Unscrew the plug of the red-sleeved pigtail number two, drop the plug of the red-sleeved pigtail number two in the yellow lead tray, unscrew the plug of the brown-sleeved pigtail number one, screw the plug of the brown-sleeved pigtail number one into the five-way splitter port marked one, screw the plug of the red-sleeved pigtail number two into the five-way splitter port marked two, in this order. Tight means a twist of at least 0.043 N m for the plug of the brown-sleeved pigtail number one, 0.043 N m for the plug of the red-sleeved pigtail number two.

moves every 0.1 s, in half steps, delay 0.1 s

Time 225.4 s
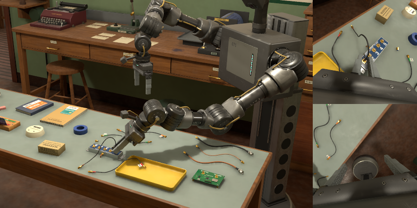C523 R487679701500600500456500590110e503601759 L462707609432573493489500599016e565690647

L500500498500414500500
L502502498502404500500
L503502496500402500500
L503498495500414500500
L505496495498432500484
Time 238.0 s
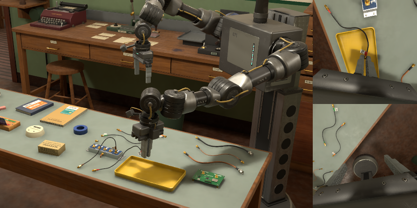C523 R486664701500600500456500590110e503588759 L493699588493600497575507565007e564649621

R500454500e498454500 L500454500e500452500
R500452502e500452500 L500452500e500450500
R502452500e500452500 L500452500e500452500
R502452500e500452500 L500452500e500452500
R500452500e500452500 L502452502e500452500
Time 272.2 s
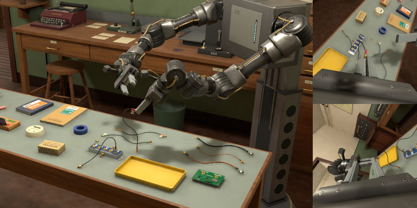C523 R475655643518504402442581493039e498632764 L484672623437577510515499599007e568660664

hold
hold
hold
hold
hold
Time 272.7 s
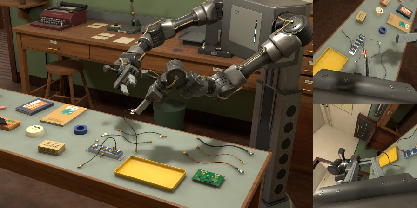C523 R475655643518504402442581493039e498632764 L484672623437577510515499599007e568660664

hold
hold
hold
hold
hold
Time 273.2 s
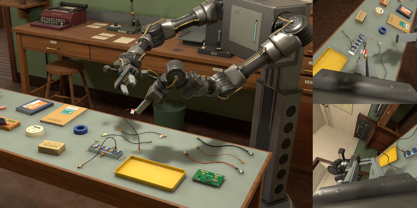C523 R475655643518504402442581493039e498632764 L484672623437577510515499599007e568660664

hold
hold
hold
hold
hold
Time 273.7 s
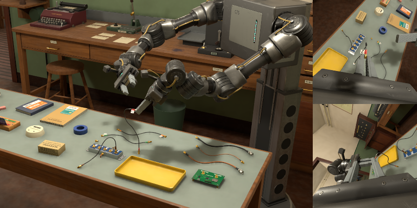C523 R475655643518504402442581493039e498632764 L484672623437577510515499599007e568660664

hold
hold
hold
hold
hold
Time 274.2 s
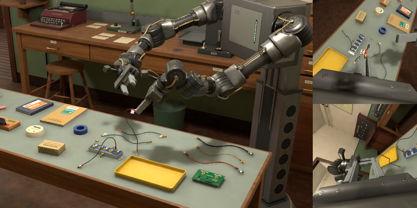C523 R475655643518504402442581493039e498632764 L484672623437577510515499599007e568660664

hold
hold
hold
hold
hold
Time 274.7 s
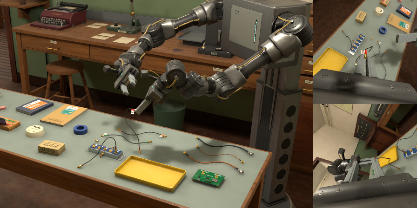C523 R475655643518504402442581493039e498632764 L484672623437577510515499599007e568660664

hold
hold
hold
hold
hold
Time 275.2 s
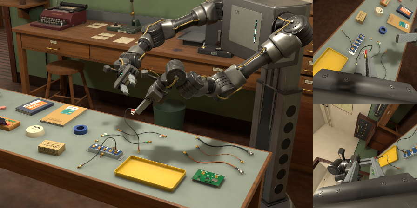C523 R475655643518504402442581493039e498632764 L484672623437577510515499599007e568660664

hold
hold
hold
hold
hold
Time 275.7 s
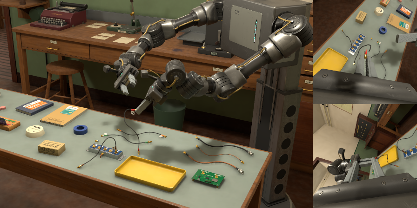C523 R475655643518504402442581493039e498632764 L484672623437577510515499599007e568660664

hold
hold
hold
hold
hold
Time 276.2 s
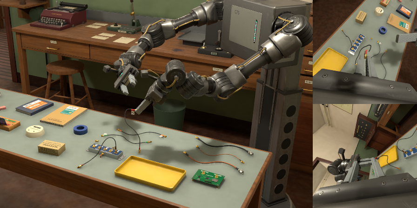C523 R475655643518504402442581493039e498632764 L484672623437577510515499599007e568660664

hold
hold
hold
hold
hold
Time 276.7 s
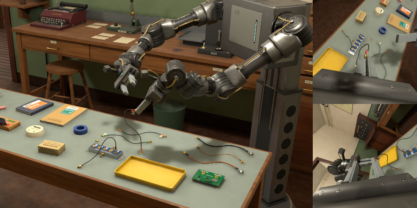C523 R475655643518504402442581493039e498632764 L484672623437577510515499599007e568660664

hold
hold
hold
hold
hold
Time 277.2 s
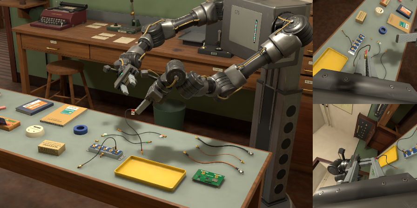C523 R475655643518504402442581493039e498632764 L484672623437577510515499599007e568660664

hold
hold
hold
hold
hold
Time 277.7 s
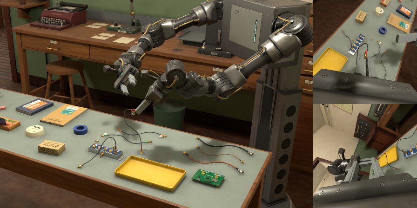C523 R475655643518504402442581493039e498632764 L484672623437577510515499599007e568660664

hold
hold
hold
hold
hold
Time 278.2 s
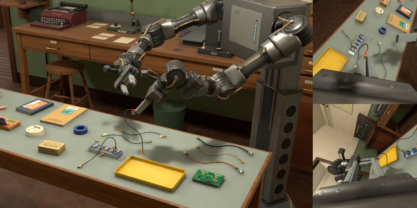C523 R475655643518504402442581493039e498632764 L484672623437577510515499599007e568660664

hold
hold
hold
hold
hold
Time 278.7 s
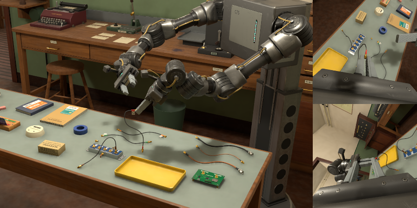C523 R475655643518504402442581493039e498632764 L484672623437577510515499599007e568660664

hold
hold
hold
hold
hold
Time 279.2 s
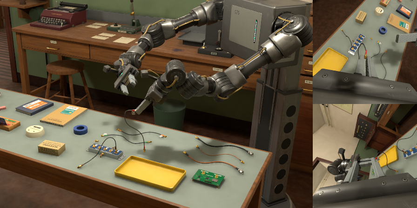C523 R475655643518504402442581493039e498632764 L484672623437577510515499599007e568660664

hold
hold
hold
hold
hold
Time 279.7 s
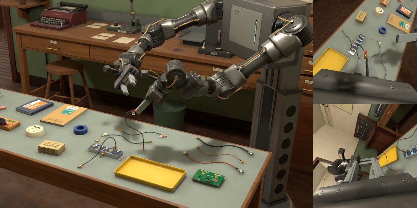C523 R475655643518504402442581493039e498632764 L484672623437577510515499599007e568660664

hold
hold
hold
hold
hold
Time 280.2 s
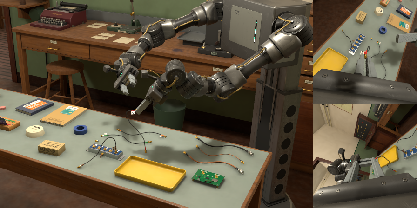C523 R475655643518504402442581493039e498632764 L484672623437577510515499599007e568660664

hold
hold
hold
R500502500 L500502500
R500512500e500512500 L500512500e500512500
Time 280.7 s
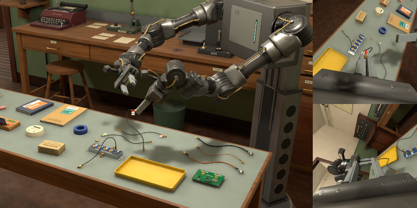C523 R475656643518504402442581493039e498632764 L484672623437577510515499599007e568660664

R502528500e500528500 L500528500e500528500
R500544500e500544500 L500544500e502544500
R498556500e502552498 L500556500e504552499
R500556500e502554498 L500556500e504552499
R502550500e500548500 L500548500e502548500
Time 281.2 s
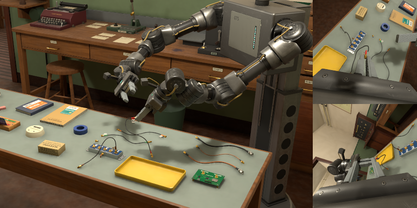C523 R475666643518504402442581493039e498642764 L484683623437577510515499599007e569670663

R502544500e500546500 L502544500e500546500
R500544502e500546500 L502544502e500546500
R500546500e500546500 L500546500e500546500
R498546500e500544500 L500544500e500546500
R500538500e498540502 L500538500e496542501
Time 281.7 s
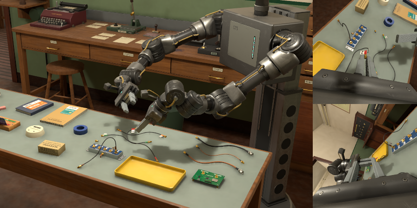C523 R475677643518504402442581493039e498654764 L484694623437577510515499599007e569682663

R500522500e495530503 L500524500e494530501
L500508500
hold
hold
hold
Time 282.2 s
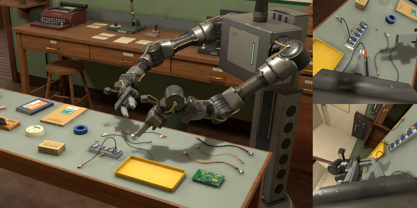C523 R475680643518504402442581493039e498657764 L484696623437577510515499599007e568685664

hold
hold
hold
hold
hold
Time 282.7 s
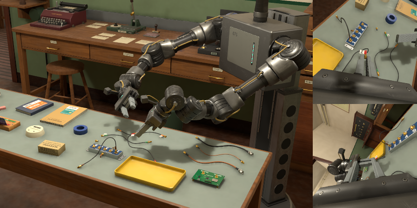C523 R475680643518504402442581493039e498657764 L484697623437577510515499599007e568685664

hold
hold
hold
hold
hold
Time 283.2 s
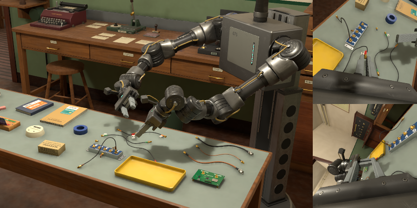C523 R475680643518504402442581493039e498657764 L484697623437577510515499599007e568685664

hold
hold
hold
hold
hold
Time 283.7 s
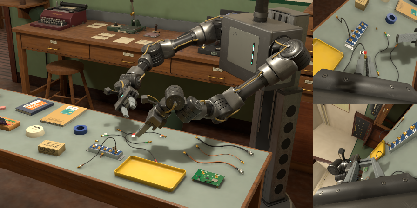C523 R475680643518504402442581493039e498657764 L484697623437577510515499599007e568685664

hold
hold
hold
hold
hold
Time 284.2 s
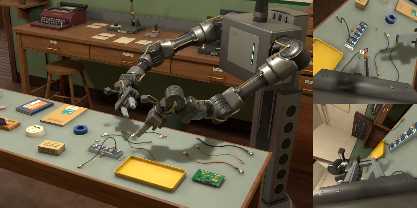C523 R475680643518504402442581493039e498657764 L484697623437577510515499599007e568685664

hold
hold
hold
hold
hold
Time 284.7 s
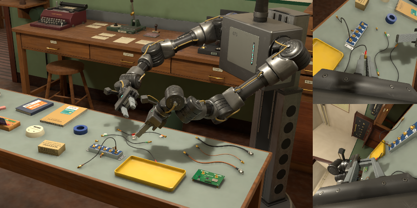C523 R475680643518504402442581493039e498657764 L484697623437577510515499599007e568685664

hold
hold
hold
hold
hold
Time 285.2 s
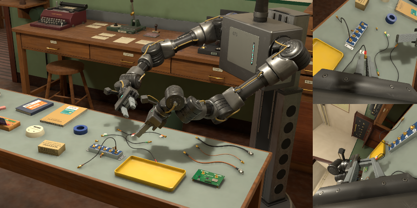C523 R475680643518504402442581493039e498657764 L484697623437577510515499599007e568685664

hold
hold
hold
hold
hold
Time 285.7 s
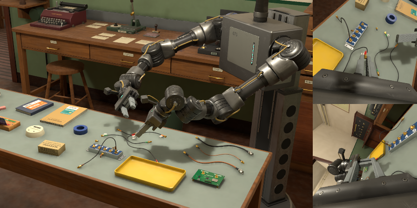C523 R475680643518504402442581493039e498657764 L484697623437577510515499599007e568685664

hold
hold
hold
hold
hold
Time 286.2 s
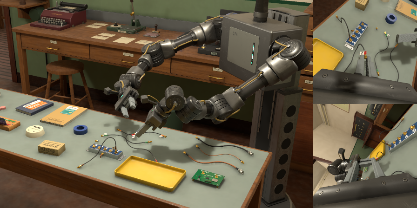C523 R475680643518504402442581493039e498657764 L484697623437577510515499599007e568685664

hold
hold
hold
hold
hold
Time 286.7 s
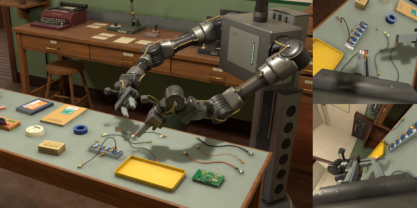C523 R475680643518504402442581493039e498657764 L484697623437577510515499599007e568685664

hold
L500512500
L502524498
L503532496
L502530498
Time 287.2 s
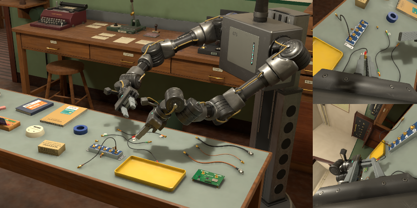C523 R475680643518504402442581493039e498657764 L484700623437577510515499599007e569687663

L500530498
L500530498
L502530498
L502528498
L500524498
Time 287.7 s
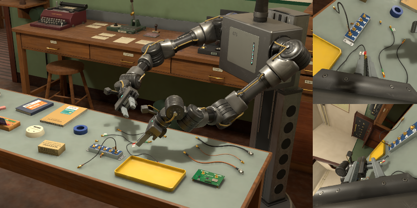C523 R475680643518504402442581493039e498657764 L484708623437577510515499599007e573691662

L500520500
L500516500
L500512500
L500508500
hold
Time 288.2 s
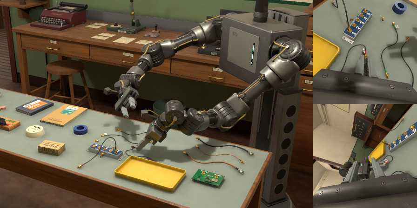C523 R475680643518504402442581493039e498657764 L484712623437577510515499599007e574692661

hold
hold
hold
hold
hold
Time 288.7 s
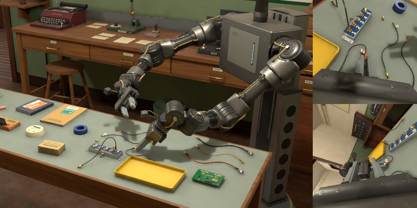C523 R475680643518504402442581493039e498657764 L484712623437577510515499599007e574692661

hold
hold
hold
hold
hold
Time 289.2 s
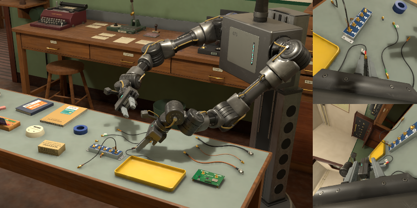C523 R475680643518504402442581493039e498657764 L484712623437577510515499599007e574692661

hold
hold
hold
hold
hold
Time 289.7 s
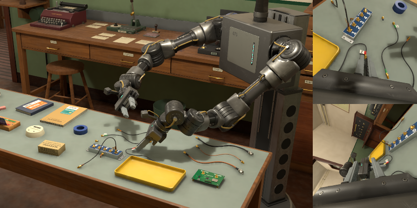C523 R475680643518504402442581493039e498657764 L484712623437577510515499599007e574692661

hold
hold
hold
hold
hold
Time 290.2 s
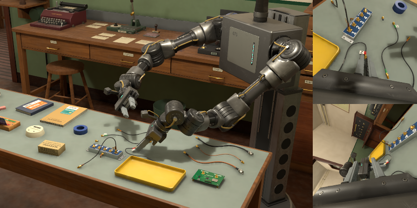C523 R475680643518504402442581493039e498657764 L484712623437577510515499599007e574692661

hold
hold
hold
hold
hold
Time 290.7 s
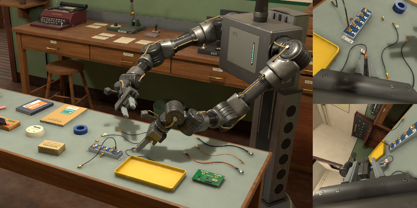C523 R475680643518504402442581493039e498657764 L484712623437577510515499599007e574692661

hold
hold
hold
hold
hold
